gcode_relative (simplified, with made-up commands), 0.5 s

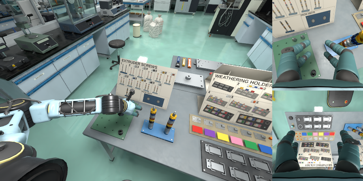R 359 -427 432, 0 0 -100, 0 100 0, 112, tips 19 -66 131, 19 66 131, -19 66 131, -19 -66 131. L 475 154 168, 60 -22 -77, -34 -94 1, 37, tips 19 27 131, 19 -26 131, -19 -26 131, -19 26 131. Base. Head 19 46. Camera 129 25 687, 66 23 -72, 32 -95 0

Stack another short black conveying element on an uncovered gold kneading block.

T2 G91 G1 X55.9 Y80.6 Z-72.4 A0.0 B0.0 C19.8 S36.4
